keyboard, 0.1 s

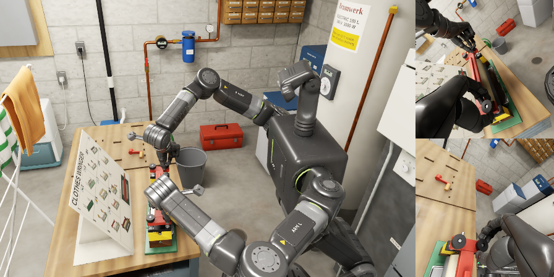R -144 726 946, 0 100 0, 21 0 98, 22, tips 15 28 124, 24 64 125, 7 65 126, -10 43 56, -22 42 51. L -110 727 678, 0 100 0, 21 0 -98, 22, tips 16 -28 124, 24 -65 126, 6 -65 125, -10 -43 56, -22 -42 51. Base. Camera 881, 2 54 84, 100 -3 0

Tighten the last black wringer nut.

R> q2 z2 thumb 0 -1 0 index 0 2 1 middle 0 2 1 L> q2 z3 thumb 0 1 0 index 0 -2 0 middle 0 -2 0
